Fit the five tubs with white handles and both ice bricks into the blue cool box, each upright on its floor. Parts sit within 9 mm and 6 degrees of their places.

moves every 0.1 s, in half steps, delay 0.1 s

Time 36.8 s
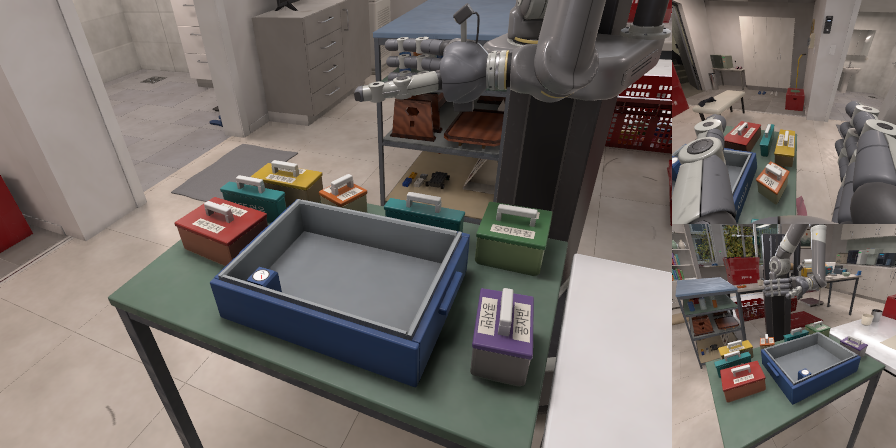C533 R515559454406507534534500594152t500408676i530590678m500590678r470590678e597460456

hold
Ri500503499r500503499
Ri500513494r500513494
Ri500520490r500520490
Ri500528482r500528482
Ri500522485r500522485
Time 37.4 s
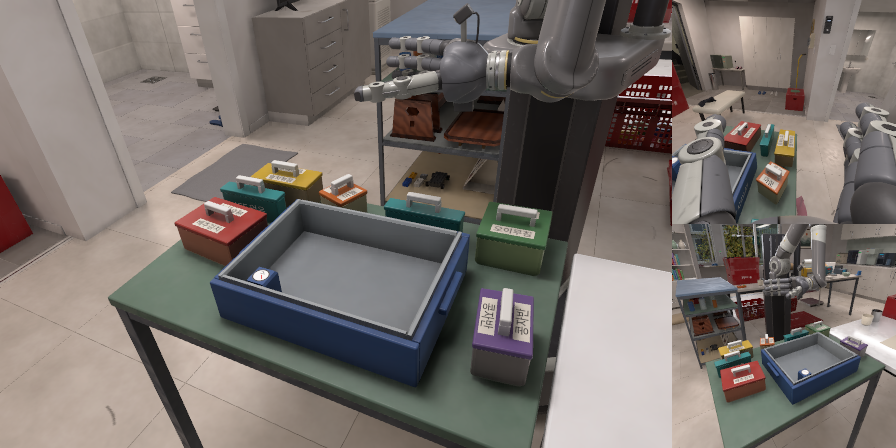C533 R515559454406507534534500594152t500408676i530605671m500590678r470605671e597460456

Ri500515489r500515489
Ri500507494r500507494
hold
Rt500501500m500499500
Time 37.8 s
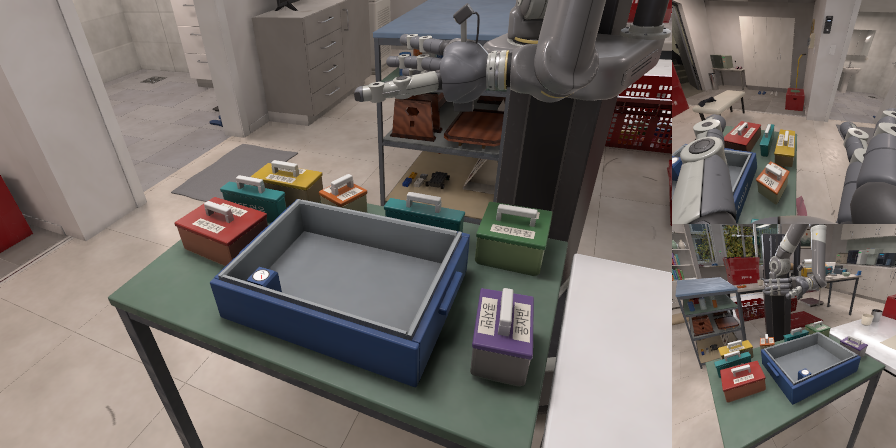C533 R515559454406507534534500594152t500407676i530623659m500590678r470623659e597460456

R500502500496504499500t500509500m500491500
R503504499491512499500t500512500m500488500
R504506498484520499500t500511500m500489500
R505510496479524498500t500509499m500490499
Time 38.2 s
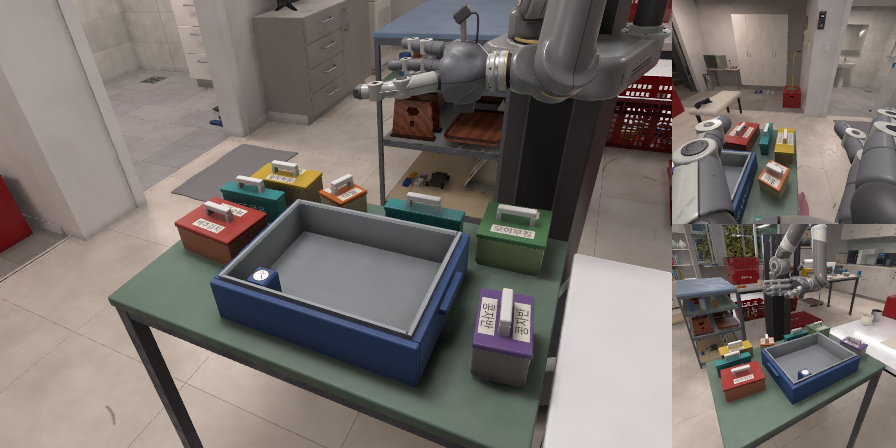C533 R516560454409509540540504591140t500417677i530620661m500580679r470620661e596460456

R506512494478528497500t500508499m500489499
R509510494478528497500t500507499m500489499
R510510492477528499500t500506500m500488500
R511510491477528499500t500507500m500494500
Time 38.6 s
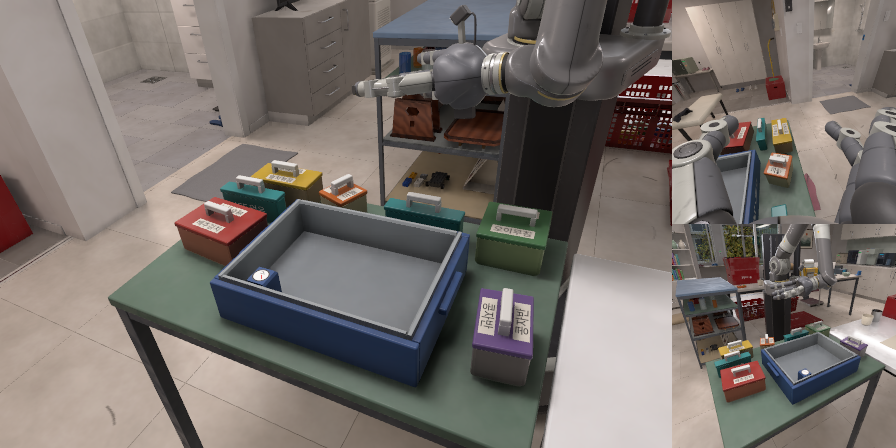C533 R518563453419519556558519579118t500426676i530620661m500567678r470620661e594461455

R513510487477530499500t500508500m500494500
R513508484477530499500t500509500m500496500
R513508484478528500500t500509500
R514510483478528500500t500501500i500504496m500493500r500504496
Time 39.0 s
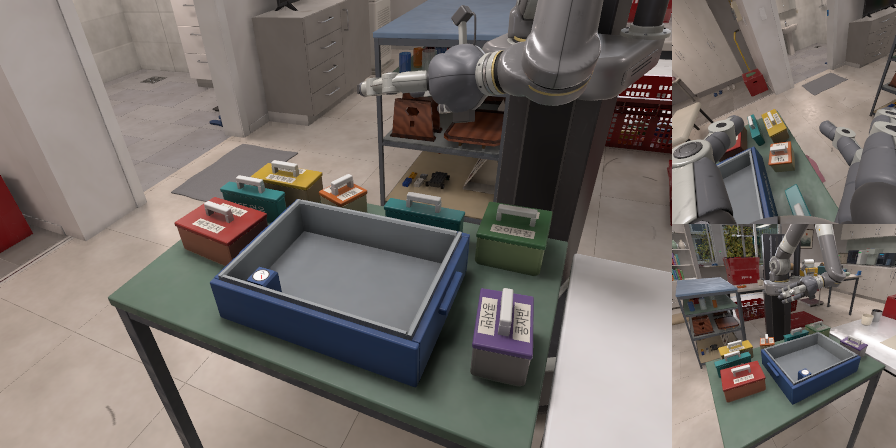C533 R521565451433530568575531559103t500434676i530620661m500560678r470620661e590462454

R516510479478530500500t500507501i500501499m500482500r500501499
R516510479478530500500t500502500i500505496m500501500r500505496
R515508477478528500500t500502500m500502500
R517508475478528500500t500501499i500505496m500510500r500505496
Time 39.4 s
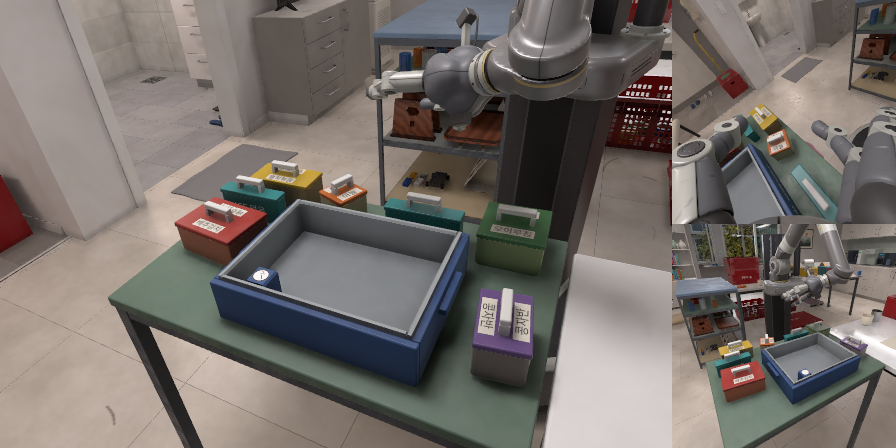C533 R525568446450542576585539535090t500438676i530620661m500552678r470620661e587464453

R518510473478530500500i500504496r500504496
R516510472479530498500i500502498m500503500r500502498
R516508472481532499500
R517508471480532501500
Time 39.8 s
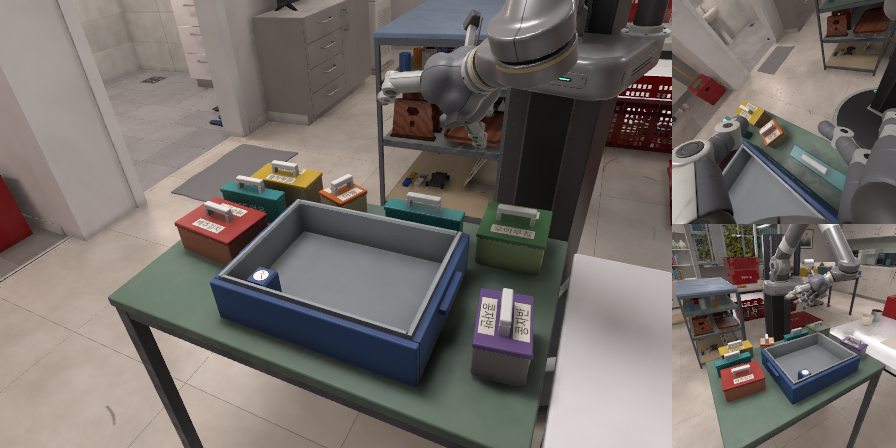C533 R529570440468554578590543507096t500439676i530624657m500558678r470624657e584465452

R518510466480530501500
R518510466481530499500
R517510463481532499500
R515508462481532499500
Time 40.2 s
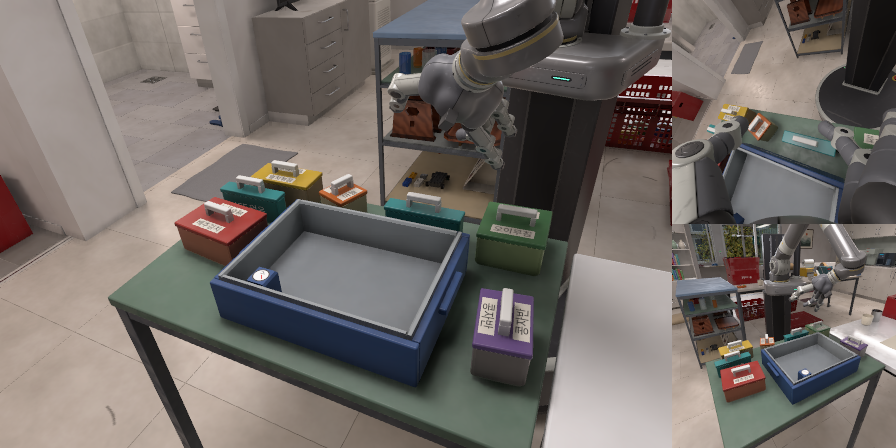C533 R534572432486565574588543479096t500439676i530624657m500558678r470624657e580467451

R517508461481532499500
R517510461481532499500
R515510459483532501500
R514510457484532499500
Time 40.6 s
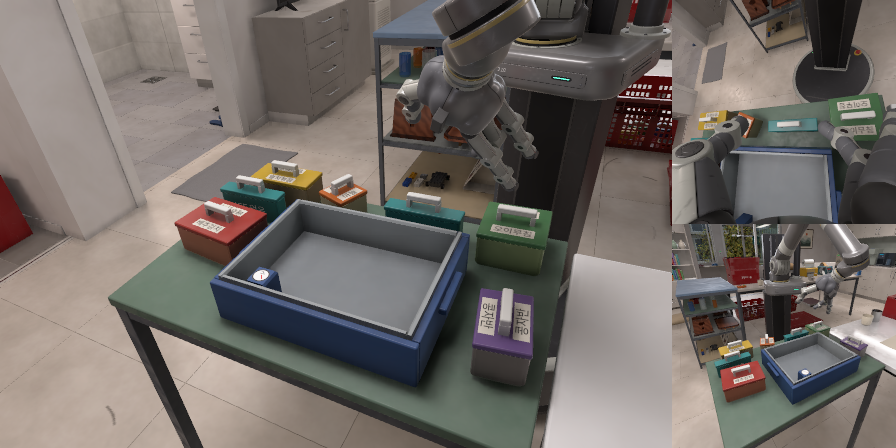C533 R538575423504575566579538452096t500439676i530624657m500558678r470624657e576469451

R515510455482532498500
R514510457482532498500
R513508456484534499500
R512510453484534499500
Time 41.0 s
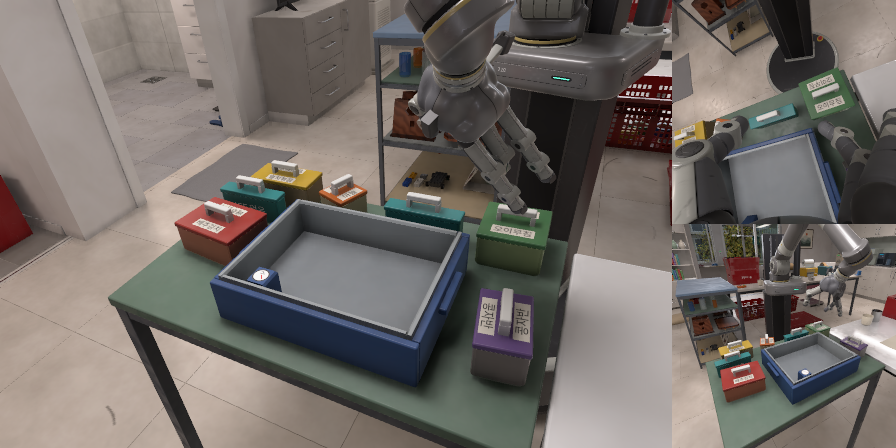C533 R542577413519582553564530430096t500439676i530624657m500558678r470624657e572471450

R512510450483532496500
R510510452483532496500
R509510451483534496500
R509512451485534497500
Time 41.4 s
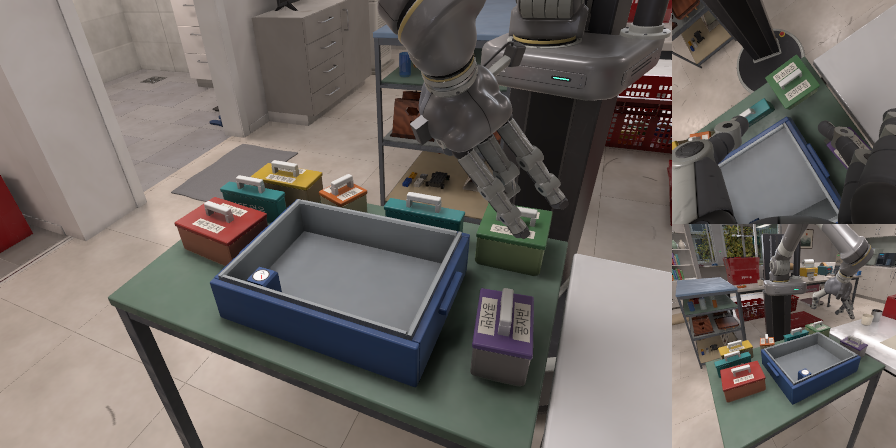C533 R545579401533587537545520413096t500439676i530624657m500558678r470624657e569473450

R507512450486534496500
R505512448484534494500
R505510448484534494500
R504510450484534494500
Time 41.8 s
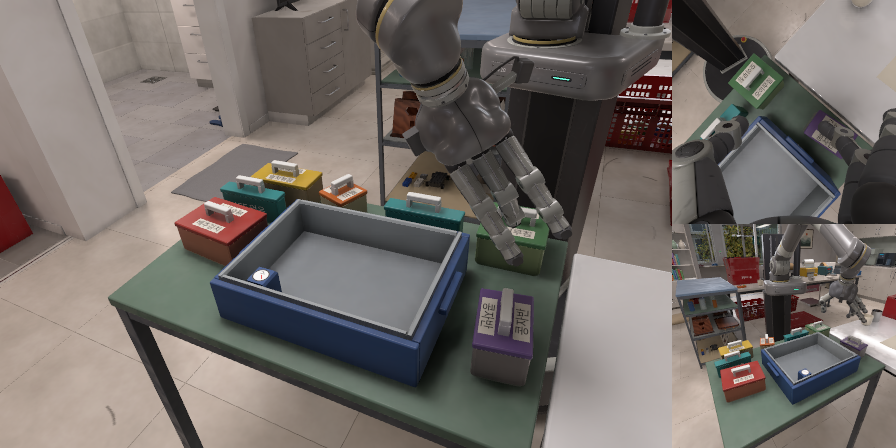C533 R546582389543589517520509403096t500439676i530624657m500558678r470624657e566475450

R503512449486534493500
R501514448486534493500
R500514450486534493500
R500514450486534493500
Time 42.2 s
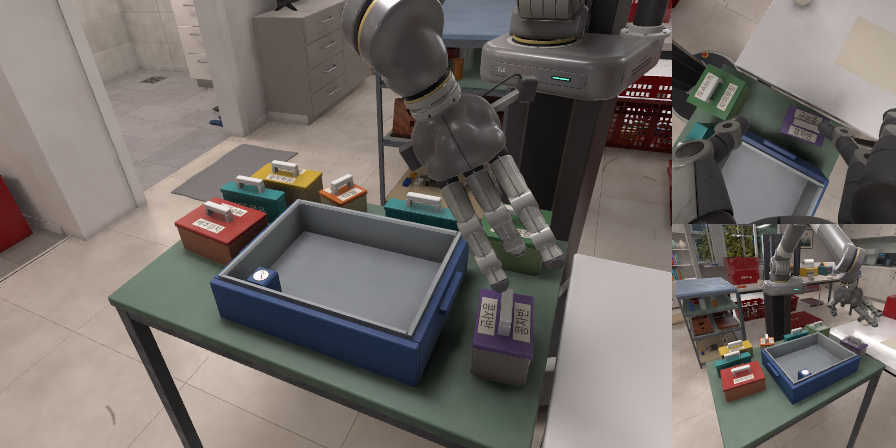C533 R547584376550587496494499400096t500439676i530624657m500558678r470624657e563477450

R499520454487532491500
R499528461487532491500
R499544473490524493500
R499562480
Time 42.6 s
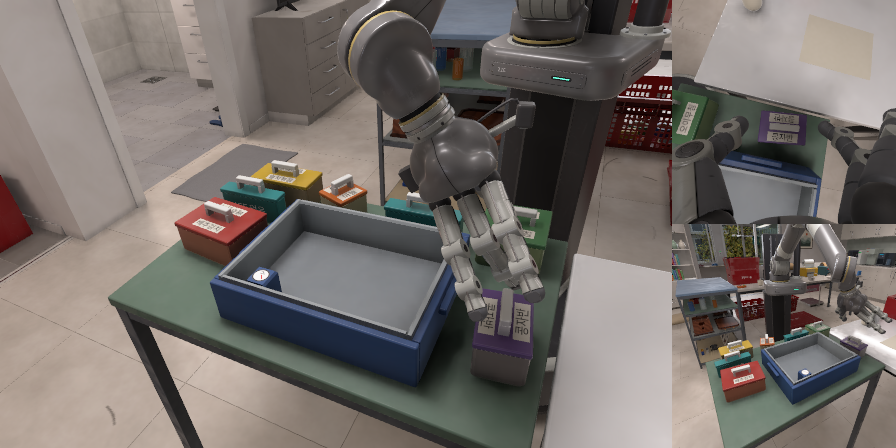C533 R547589366552582476470491405096t500439676i530624657m500558678r470624657e560479450

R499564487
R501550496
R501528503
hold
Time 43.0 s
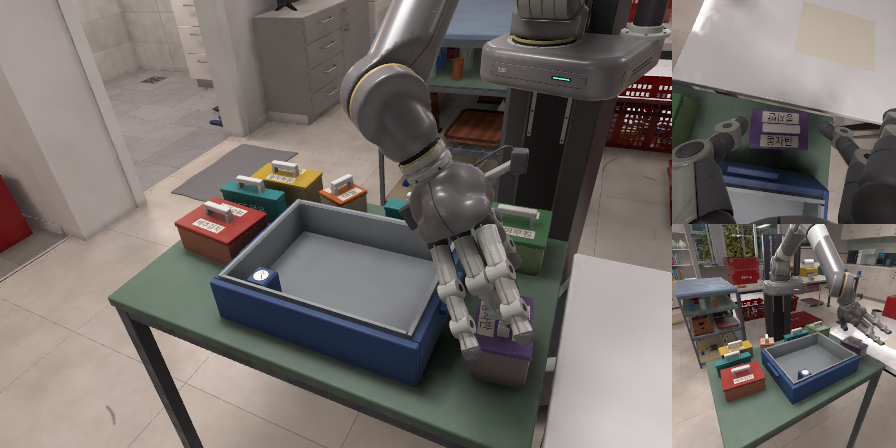C533 R547601364552581475468491406096t500439676i530624657m500558678r470624657e557486447

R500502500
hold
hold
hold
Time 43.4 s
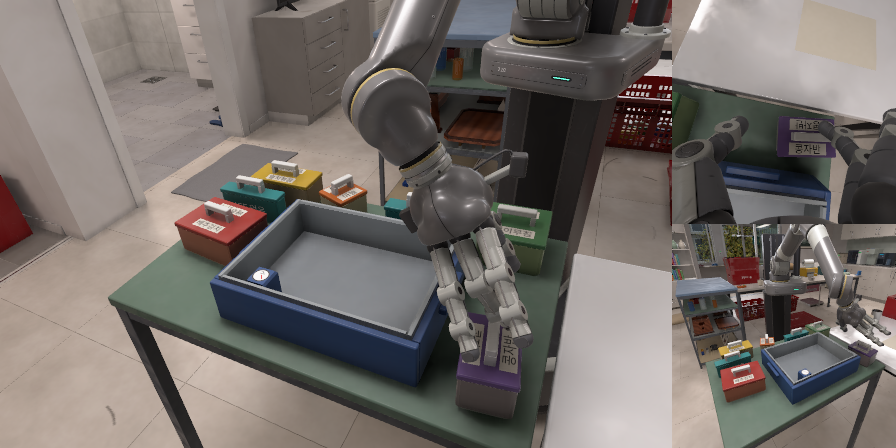C533 R547602364552582474468490406096t500439676i530624657m500558678r470624657e556486446

R499500497
R491500484
R481500471
R475500462
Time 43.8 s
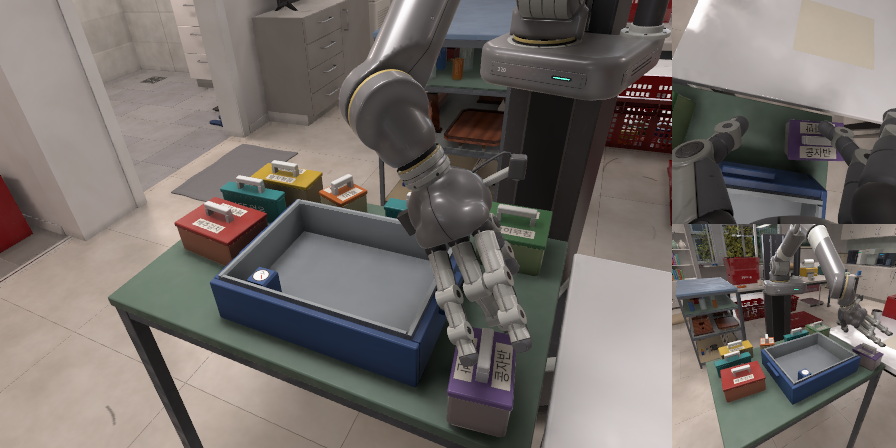C533 R546602362552582474468490406096t500439676i530624657m500558678r470624657e556488446

R473498461
R476498467
R482500476
R492500487
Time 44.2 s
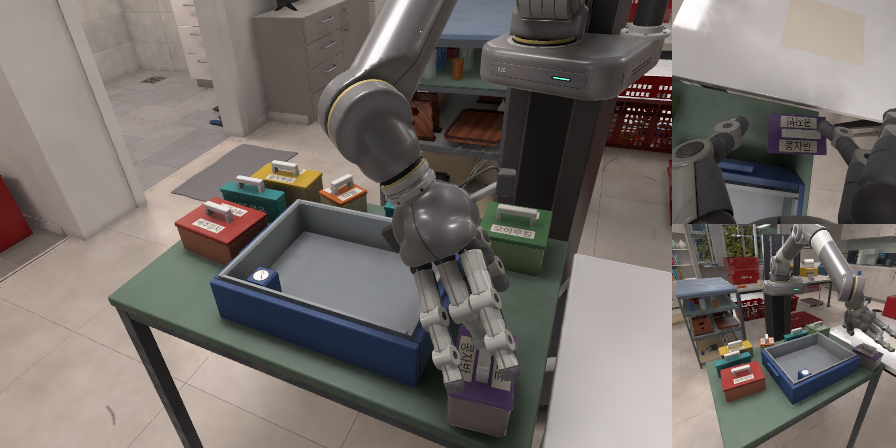C533 R540602354552582475469491405096t500439676i530624657m500558678r470624657e554496442

hold
hold
hold
R488500485
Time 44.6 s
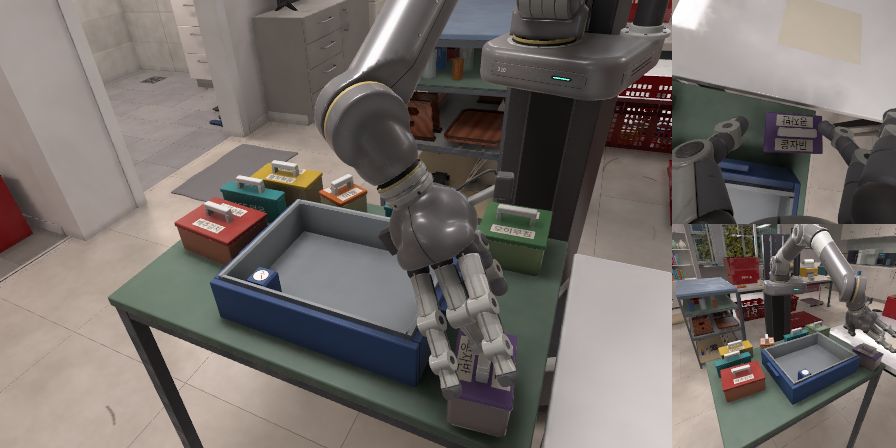C533 R540602353552582474468490406096t500439676i530624657m500558678r470624657e554498441

R480500472499500497500
R481502471
R486502478498500499500
R493498488
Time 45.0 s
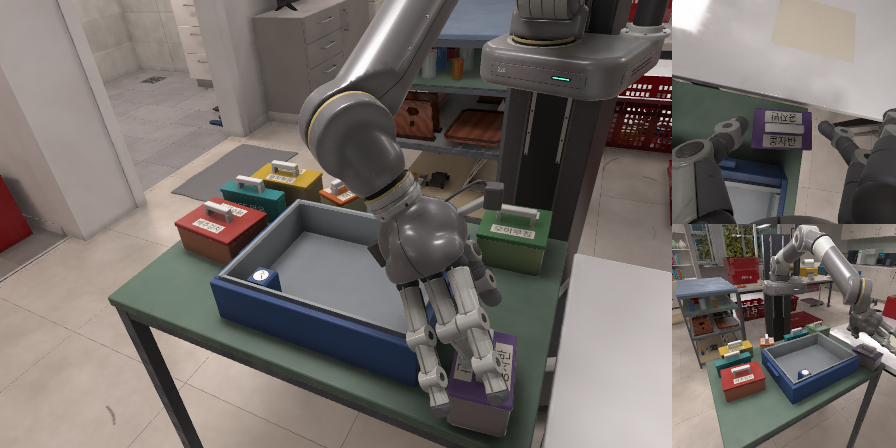C533 R536602347553581474468491406096t500439676i530624657m500558678r470624657e552504439

hold
hold
hold
R500518500t500509500m500491500
R500536500498502499500t500512500m500488500
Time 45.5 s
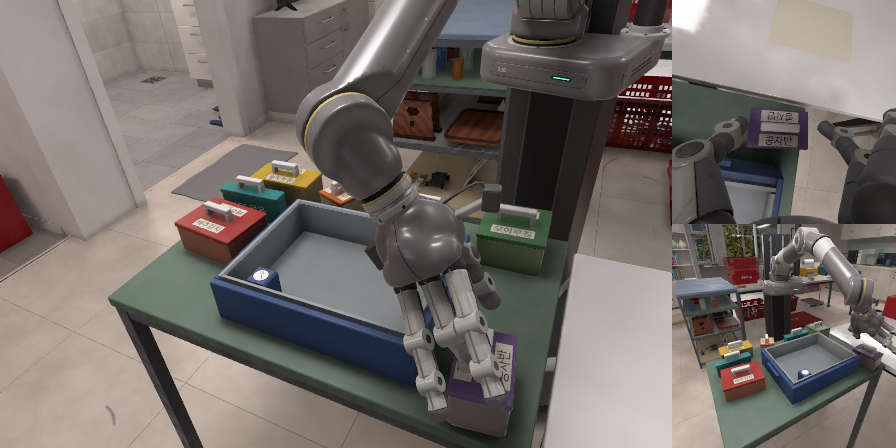C533 R536602346553581474468490406096t500439676i530624657m500558678r470624657e551506438

R500536500m500488500
R500524500t500509500m500488500
R501512498t500511500m500490500e506510492
R500508500m500495500
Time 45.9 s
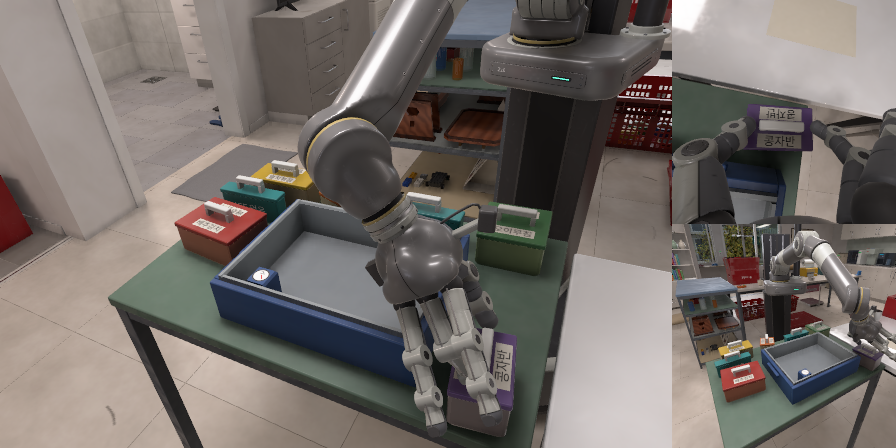C533 R535609346553580473468490406072t500450676i530624657m500545678r470624657e550510438

R500504500t500505500m500496500
Ri500499501m500494499r500499501
Rt500509498i500494505m500482496r500494505
R500498500t500516497i500493506m500472493r500493506
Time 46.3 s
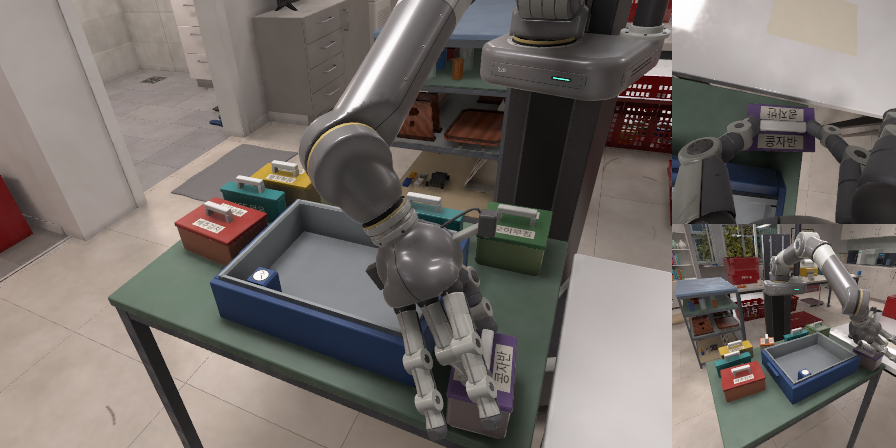C533 R536609346553580473468490406061t500456676i530624657m500541678r470624657e551511437

R499490502t500515497i500492506m500474493r500492506
R499476502t500516497i500492506m500475494r500492506
R499454502t500514498i500492506m500478495r500492506
R497436505t500513498i500492505m500480496r500492505
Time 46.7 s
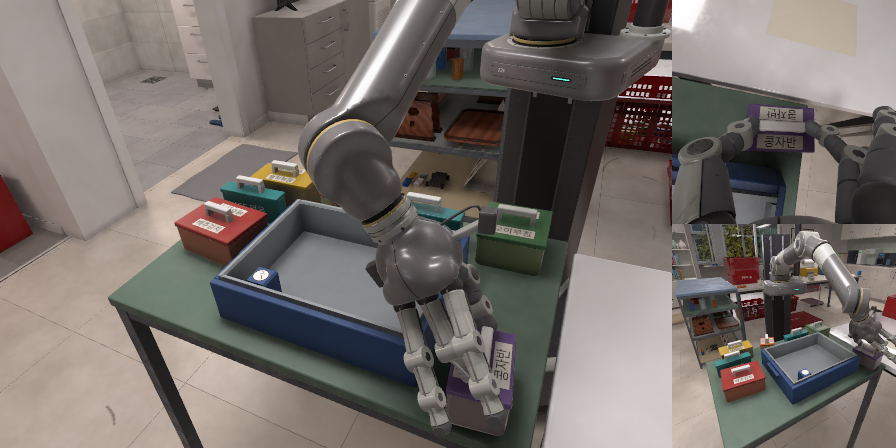C533 R535608346553580473468490406058t500456676i530616664m500538678r470616664e551509437

R491420511t500512498i500492505m500482496r500492505
R483412518500502500500t500511498i500492505m500483496r500492505
R473416530500504500500i500492505m500484496r500492505
R465426542501506498500t500510499i500492505m500485497r500492505
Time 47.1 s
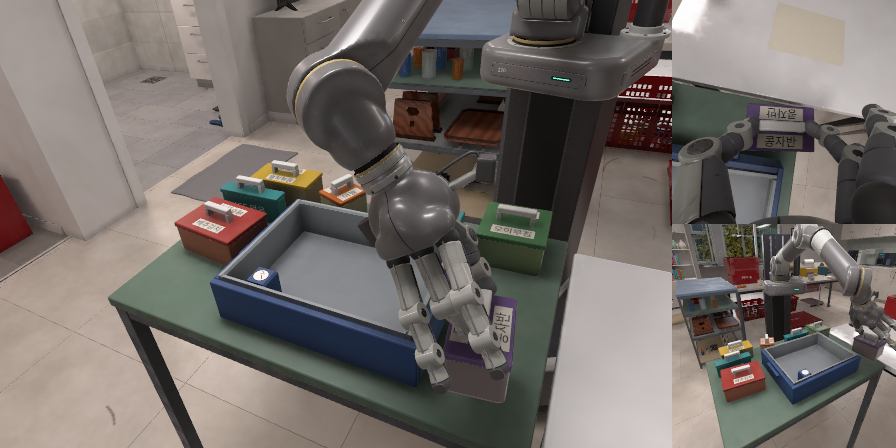C533 R533592349553580472467489406059t500456676i530606670m500538678r470606670e552499441

R455446554501506498500i500494503r500494503
R445464562500506500500
R440482568501508498500i500498501r500498501
R440498568501508498500i500497501m500486497r500497501
